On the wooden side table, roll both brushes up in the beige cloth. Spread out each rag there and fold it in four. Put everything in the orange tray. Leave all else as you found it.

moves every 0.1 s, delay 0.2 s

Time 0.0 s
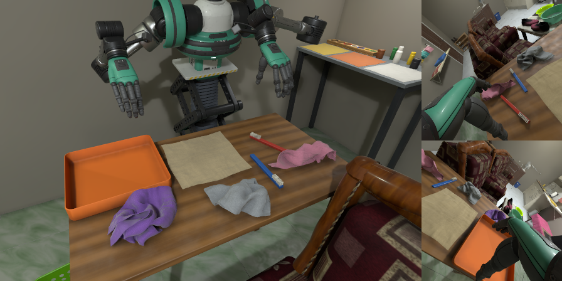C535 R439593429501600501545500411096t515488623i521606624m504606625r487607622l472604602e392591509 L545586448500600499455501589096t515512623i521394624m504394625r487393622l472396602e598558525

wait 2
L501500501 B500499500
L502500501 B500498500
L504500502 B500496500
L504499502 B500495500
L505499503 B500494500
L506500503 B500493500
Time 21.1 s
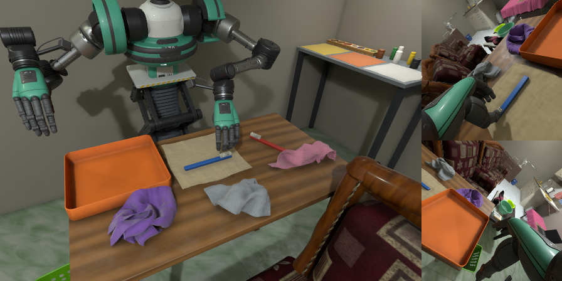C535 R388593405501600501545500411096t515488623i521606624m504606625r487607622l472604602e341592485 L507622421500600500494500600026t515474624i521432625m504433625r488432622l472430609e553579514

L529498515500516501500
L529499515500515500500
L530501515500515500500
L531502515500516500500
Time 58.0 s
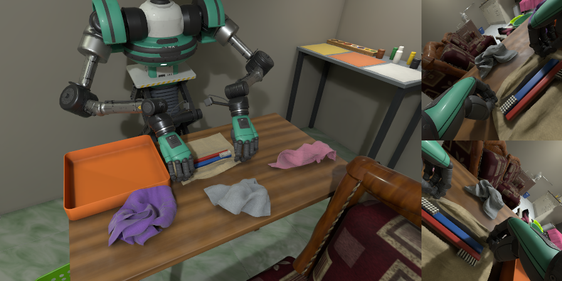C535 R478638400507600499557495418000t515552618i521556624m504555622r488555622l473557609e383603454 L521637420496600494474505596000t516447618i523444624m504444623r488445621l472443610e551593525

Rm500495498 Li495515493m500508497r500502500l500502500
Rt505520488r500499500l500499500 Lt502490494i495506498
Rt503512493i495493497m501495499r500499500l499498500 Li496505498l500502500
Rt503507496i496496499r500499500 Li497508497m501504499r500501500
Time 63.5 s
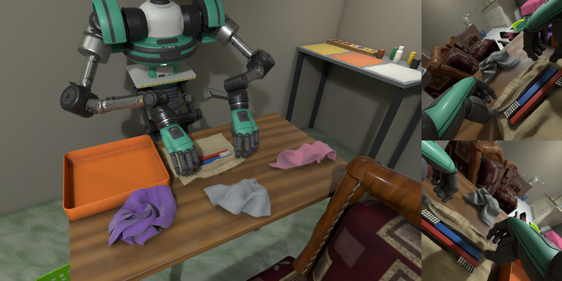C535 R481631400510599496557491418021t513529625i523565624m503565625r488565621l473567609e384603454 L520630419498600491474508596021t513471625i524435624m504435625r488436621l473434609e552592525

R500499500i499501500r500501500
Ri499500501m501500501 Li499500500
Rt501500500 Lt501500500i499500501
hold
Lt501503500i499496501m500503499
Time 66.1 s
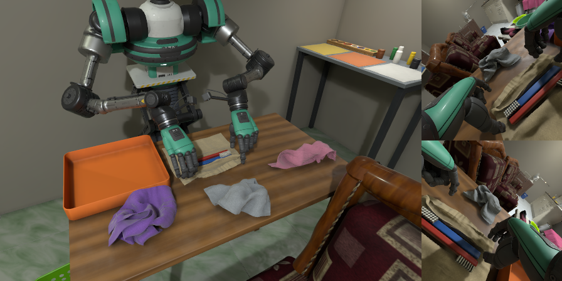C535 R480632400505600497556495417031t515524625i521570626m504570626r488571622l473572609e386602453 L520631419499600494472505596052t515500625i516407625m506457575r490460567l479461560e550592523

R499502500t500499500m500501500r500501500l499500500 L500501500502499500500t500494500i500506500
R499501499501501502500t500498500i500502500m500502500r500502500l500501500 L500501501502499500500t500494500i500505500
R499501499t501500500i500501500m500500499r500501500 L500501501t500495500i500505500
R499501500t501498500i500501500m500501500r500501500l500502500 L500501501501499499500t500495500i500505500
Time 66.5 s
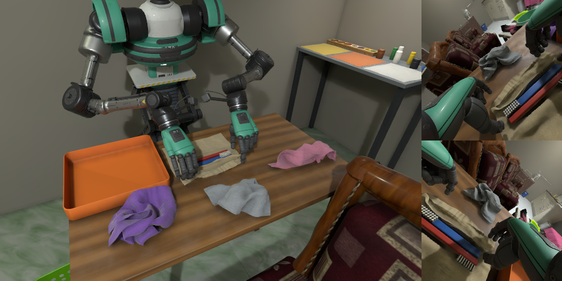C535 R480633400504600498556497417034t514522625i521571626m504572626r488572622l472574609e387602453 L521632419499600496469503595043t515494624i515415625m506457575r490460566l478461559e550592522

R499502500500500501500t500499500l500501500 L500502501501499500500t500495500i500505500
Rt500498500i500501500m500502500r500501500l500502500 L500501500501499500500t500495500i500504500
R500501499501501502500t500499500m500501500l500501500 L500501500501499500500t500495500i500505500
R499501500t500498500i500502500m500502500r500502500l500501500 Li500505500
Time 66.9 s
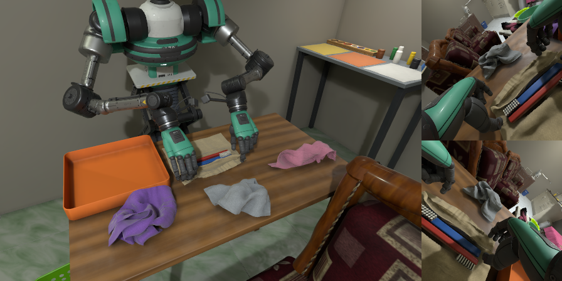C535 R479634400502600499555498417037t515521625i521572626m504573626r487573622l473575609e387602452 L521633420500600498468502595034t515488624i515421625m506457575r490460566l478461559e549592522

Rt500499500m500501500r500501500 L500501501501499500500t500496500
Lt500496500
Lt500496500
Lt501491499i501510499m500500498r500500499l500500499
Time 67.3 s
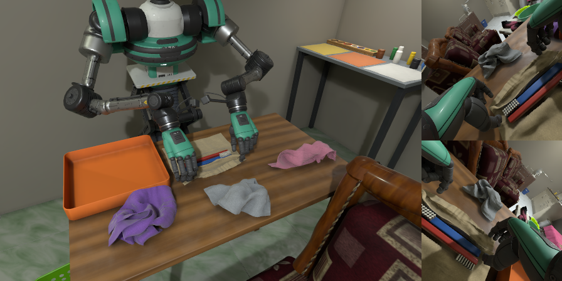C535 R479634400500600500554500416040t515520625i521574626m504574626r487575622l473576609e388602452 L521633420500600499467501594027t515483624i515426625m506457575r490460566l478461559e549592521

Lt500500501i500501500m500499500r500500501l501500500
R500500500 Lt500501500r500500501
Lm500500501l500500501
R500501500 L500501501i500498500
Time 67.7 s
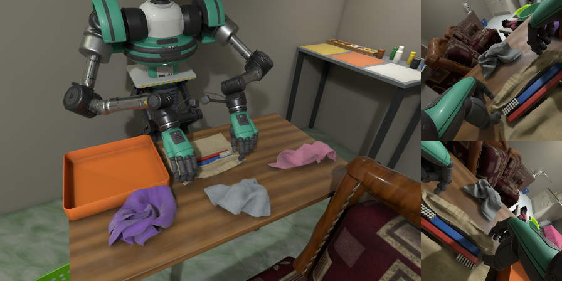C535 R479634400500600500554500416040t515520625i521574626m504574626r487575622l473576609e388602452 L521633420500600499467501594020t515478624i516430625m506456574r490460566l479461559e549592521

R499502501 L500502501499501499500
R499504501 L499504502
R499504501 L499504502
R500504501 L499504502499500499500
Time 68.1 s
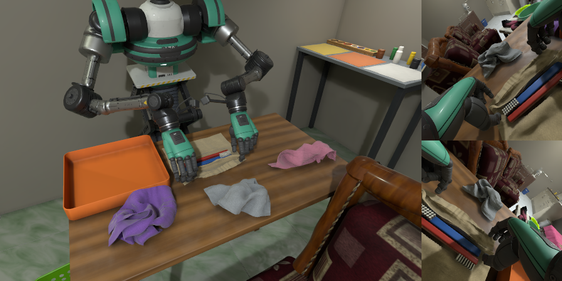C535 R479635400500600500554500416040t515520625i521574626m504574626r487575622l473576609e388602453 L521634420500600499468501595023t515480624i516427625m506457574r490460566l478461560e549593522

R500503501 L500503502
R500503501 L500503502
R499502500499500500500 L500501501499500500500
L499501501
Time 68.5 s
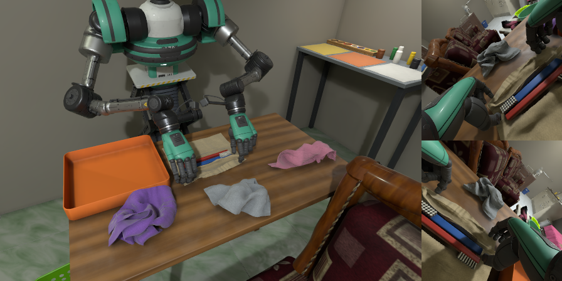C535 R479637400500600500554500416040t515520625i521574626m504574626r487575622l473576609e387603453 L520635421501600498468503595023t515480624i516427625m506457574r490460566l478461560e549594523

R500500500
hold
hold
hold
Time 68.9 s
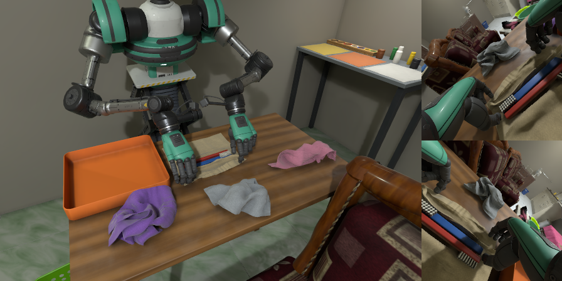C535 R479637400500600499554499416040t515519625i521574626m504574625r487575622l473576609e387603453 L520636421501600497468503595023t515480624i516427625m506457574r490460566l478461560e549594523

hold
hold
L500500500
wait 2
Rt500503499i500497499m500499499r500495500l500495500 Lt500499500
R499500501t500508498i500495499m500498499r500493500l500494500 Lt500494499i500505499m500500499r500500498l501500499
Rt501512498i500494499m500497499 L500500501t500499500i499500500m501500500r500500499l501500500
Lt500496500i500504500m500500499l500500499
Rt500506499i500497500m500498500l500498500 Lt501492499i501507499m500500497r500500497l500500498
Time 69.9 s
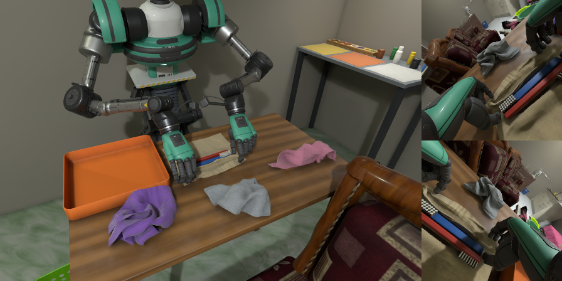C535 R478637400500600499554499416030t515526623i521570625m504573625r487569622l473571609e387603453 L520636421501600497468503595019t515477624i515429625m506457574r490460565l479461559e549594523

Rt499492502i500504501m500501501r500505500l500504500 Lt501490498i501511498
Rt499492502i500502501m500499501r500503500l500503500 Lt501490498i501509498m500500497l501499497
R500500501 Lt499505501i499495501m500500502r500500502l500500502
R499500501t500500501m500501500r500497500l500497500 L499500501t499506502i499495502m500500504r500500503
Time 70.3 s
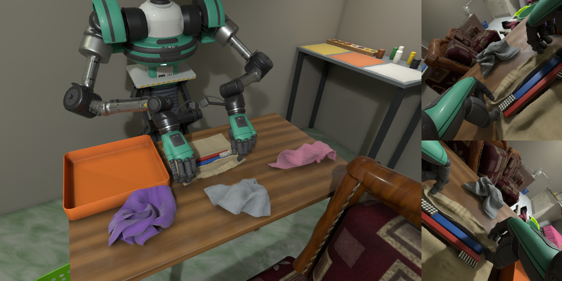C535 R478637400500600499554499416028t515527624i521570625m504572625r487570622l473572609e387603453 L520636421501600497468503595008t516470622i516437624m506457571r490460563l479461557e549594524

R499500502t501506499i500497499m500499499r500494500l500494500 Li499495502m500500502r500500502l500500502
Rt501510498i500495499m500498499 Lt500501501i500498501m500500501r500500501l500500501
Rt501512497i500494499m500496499 L500500501t500495499i500505499l500500499
Lt501492499i501508498m500500497r500500497l500500497
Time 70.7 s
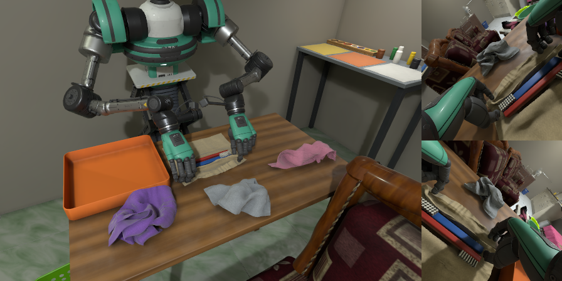C535 R478637401500600499554499416025t516529624i521568625m504570625r487566622l473568609e387603453 L520636422501600497468503595014t515473624i515432626m506457573r490460565l479461559e549594524

Rt500503499m500498500r500498500l500498500 Lt501489498i501510498l501500497
Rt500503499i500498499m500498500 Li501508498m500500497l501499497
R499499501t500502500i500498500r500498500l500498500 L500499501t500494498i500506498m500500497r500500497l501499498
Lt499507502i499494502m500500502r499499503l500500502
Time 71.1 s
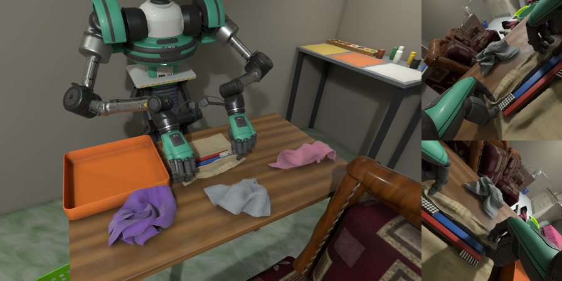C535 R478637401500600499554499416013t516537622i521563624m504567624r487564622l473566609e387603453 L520636422501600497468503595000t516463622i517442623m507457570r491460562l479461556e549594524

R499500501t499491503i500504501m500502501r500501500l500501500 L499500501m500499504l500501503
Rt499491503i500503501m500502501r500501500l499500500 L499500501
Rt499498501i500501500m500500501r500498500l499498500 Lm500500502r500500502l500500502
Rt500497501i500499501m500498501r500501500l500501500 Lm500500501
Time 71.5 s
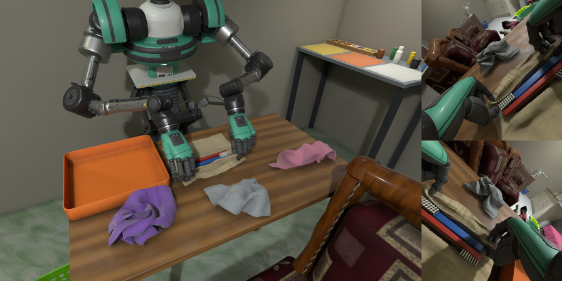C535 R478637401500600499554499416019t515532624i521565625m504568625r487564622l473566609e386603454 L520636422501600497468503595007t515468624i516436625m507456573r490459565l479461558e550594524

Rt500502500m500499500r500498500l500498500 Lt500500501
Rt500506498i500498499m500499499r500498500 Lt500498500i500502500
Rt501511497i500495498m500497499r500497500l500497500 L500500500t500494498i500506498m500500499r500500499l500500499
Rt500507498i500497499m500498499r500498500 Lt501489497i501511497m500500497r500500497l501500497
Rt500504499i500498500m500498500 Lt501489497i501510497
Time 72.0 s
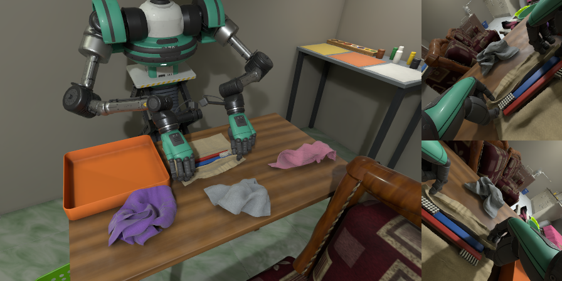C535 R478637401500600499554499416014t515536623i521563625m504566625r487562622l472564609e386603454 L520636422501600497468503595007t515468624i516437625m507456574r490459566l479461559e550594524

Rt500503500i500498500 Lm500500497r500500497l501499497
Rm500499500 Lm500500497r500500497l501500498
Rt500503499r500499500l500499500 Lt500496499i500504499m500500497l500500498
Rt500503499i500498500m500498500r500498500l500498500 Lm500500497r500500497l500500498
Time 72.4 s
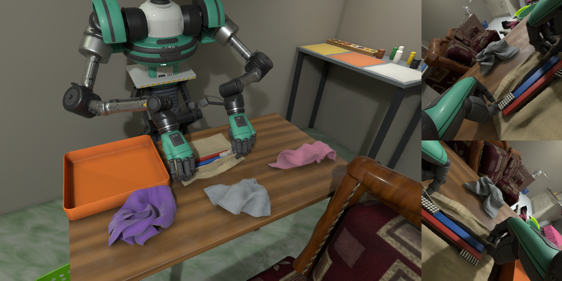C535 R478637401500600499554499416004t516542622i521559624m504564625r487560622l473562609e386603454 L520636422501600497468503595000t516460622i516445623m507456570r490459563l479460556e550594524

Lt501495499i501505499m500500497l500500498
Lm500500497r500499497l500499498
Rt500502500i499498500m500498500r500499500l500499500 Lt501494498i501506498m500500497r500499497l500499498
Ri499498499r500499500l500498500 Lm500500497
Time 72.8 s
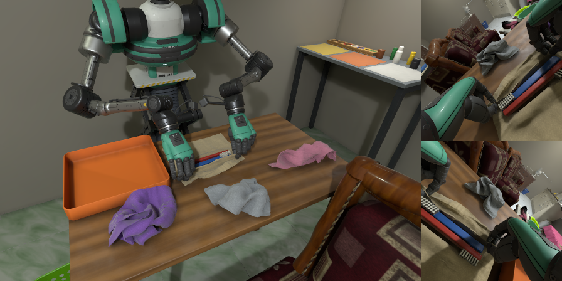C535 R478637401500600499554499416001t516544621i521558624m504562625r487559622l473561609e386603454 L520636422501600497468503595000t516460623i516445624m507456567r490460559l479460553e550594524

Rt500503499i500497499r500498500 Lm500499498r500499498l500499499
Rm500499499l500498500 Ll500499499
Lr500499499
Lr499499499
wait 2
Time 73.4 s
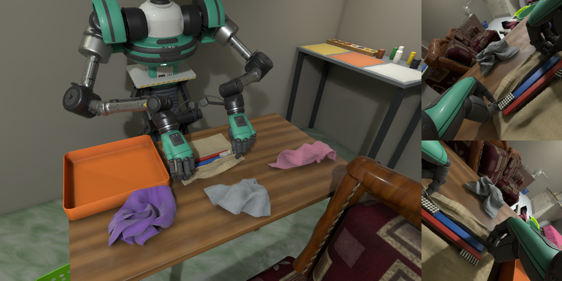C535 R478637401500600499554499416000t515545621i521558624m504560624r487556622l473558609e386603454 L520636422501600497468503595000t516460623i517445624m507455563r489457556l478458551e550594524

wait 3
Lt500494498
Rt500499501i500498500m500500501r500501500l500501500 Lt500497499i500503499m500500502r500501502l500501501
R500499500t500491502i500502500m500502501r500504500l500505500 L500499500t499504501i499497501m499501505r500501504l501502505
Rt500488503i500504501r500506500l500506500 Lt499508502i499493502m499501506r501502508l501503506
R500498500t500488502i500505501m500502501l500506500 L500498500t500510502i499492502l501501507
Rt500491501i500505501m500503501r500505500l499505500 Lt500508501i499493501m500500502r500500504
R501496500500499500500t500495500 L499496499500501500500t500503500i499498500m500500502r500500502l500500502
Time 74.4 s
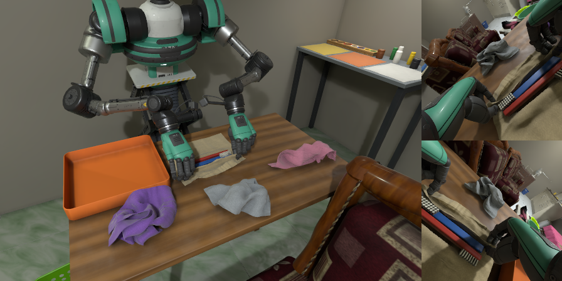C535 R478637401500600499554499416012t515534624i521561625m504561625r487562622l473564609e386603453 L520636422501600497468503595003t515466624i516439626m506456569r490460563l479461557e550594524

R504491498500496500500t500495500i500504500m500505500r500505500l500504500 L498492495501505500500t500503500i500497500m500500502r500500502l500500501
R508486496500493500500t500498500i500502500m500502500r500502500l500502500 L497487489501509501500i500499500m500500502
R512482494501491500500t500495500i500505500m500505500r500505500l500505500 L495485485502512501500t500503500i500497500m500500502
R512482493501491500500 L495485484502512501500m500500502
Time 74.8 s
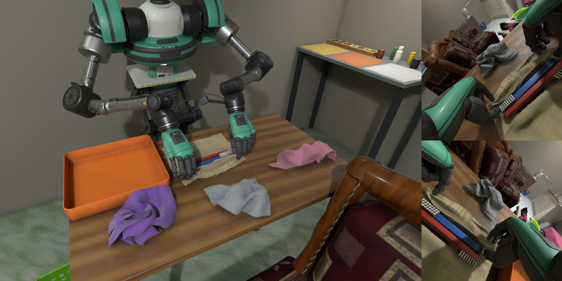C535 R479634400500600499558499419023t515528624i521565625m504566625r487566622l473568609e387602452 L519633420501600498474502596010t515471625i515436626m506456571r490460566l478461560e550593522

R508488495501494500500 L497490490m500500502
hold
L499499501500501500500
hold
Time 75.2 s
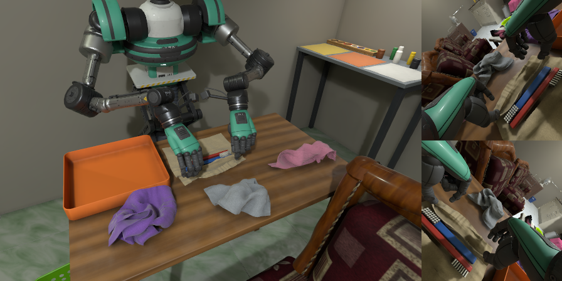C535 R483629398500600500565500424030t515524624i521569626m504569626r487570622l472572609e391599449 L518629416500600500484500599013t515473624i515434626m506456574r490460566l478461560e549590518

L500499500500500500500
hold
Rt500499501i500502501m500499499 L500500500
Rt500490502i499512502m500489492r500494497l500498499
Rt500478502i497525501m501480477r501480484l503484494
Rt500469499i495529498m502477460r502471464l507468477
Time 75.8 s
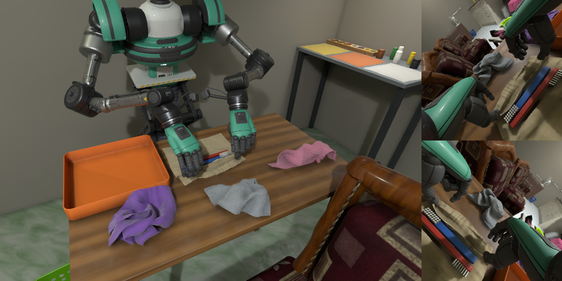C535 R483629398500600500565500424031t515523625i521571626m504568625r487570622l472572609e391600449 L518629416500600500485500599013t515473624i515434626m506456574r490460566l478461560e549590518

Rt500473497i495524496m501486460r502479456l506470459
Ri498513497m501495477r502490465l503485460
Ri498505498m501498492r501499480l500498477
Rm500500496r500500492l500502492
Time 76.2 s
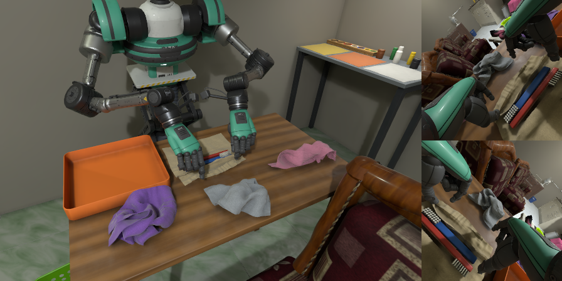C535 R483629398500600500565500424067t515491624i516603625m506544581r490540580l479538577e391600449 L518629416500600500485500599013t515473624i515434626m506456574r490460566l478461560e549590518

Ri499500500r500501496l500501497
Rm500501497
Rr500500499l500500498
Rt500503501i500497501
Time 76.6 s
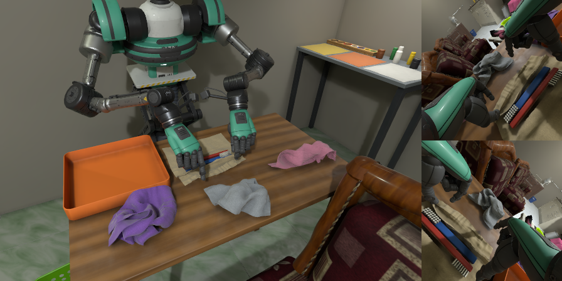C535 R483629398500600500565500424072t515488623i515606624m506543575r490540567l479539561e391600449 L518629416500600500485500599013t515473624i515434626m506456574r490460566l478461560e549590518

hold
R500499500499499500500t500505501
Rt500504501i500497501 L499500500499501500500
R499500500t500507502i500492502m500500499r500500499l500500499 L499500499i500501500
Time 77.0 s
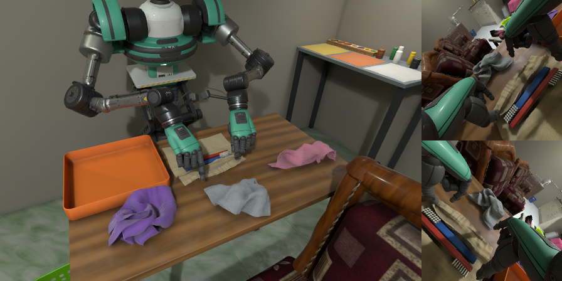C535 R483629398500600500566500424067t515491624i515603625m506544574r490540566l479539560e390600449 L518629416500600500485500599013t515473624i515434626m506456574r490460566l478461560e549590518

R499500500500500499500t500502500i500497501m500500501r500500501
Rt500501500m500500501r500500501 L499500499t500499500
R499500500499499499500t500504501i500497501m500500499r500500499 L498500500499501500500
Rt500502500i500497500m500500499r500500499l501500500
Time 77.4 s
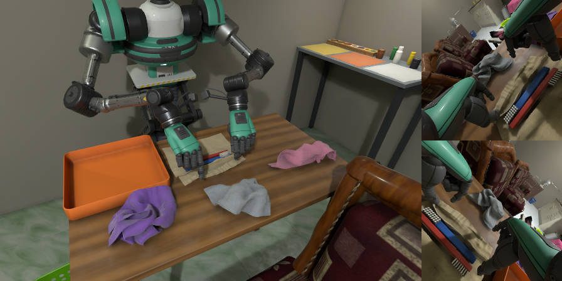C535 R483629398501600499566499425061t515496625i515599626m506544575r490540566l478539559e390600450 L517629416500600499485501599012t515472624i515435626m506456574r490460566l478461560e549590518

Ri500492499r500501500 L499500500
R500500499t500505499m500500501r500500501 L499500499499501500500
R500500499499500500500t500508499i500496498 L499500499
R499500499499499499500t500501500i500503500 L499500500
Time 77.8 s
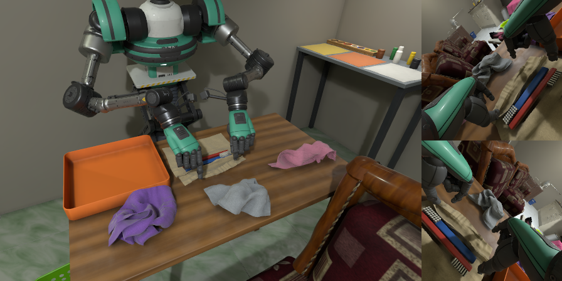C535 R482629398501600499567498425053t515499625i515590626m506544574r490540566l479539559e389600450 L517629415500600498487502599011t515472624i515435626m506456574r490460566l478461560e549590519

R499500500t500507500i500495501m500500498r500500498l500500499 L499500500499501500500
Rt500502500i500495500m500500499r499500500l500500501 L498500500i500501500
R500500500t500509499i500491499m500500501r499500500l500500501 L499500499t500499500
R500500500499500500500t500499500i500502500m500500501r500500501l500500501 L498500499
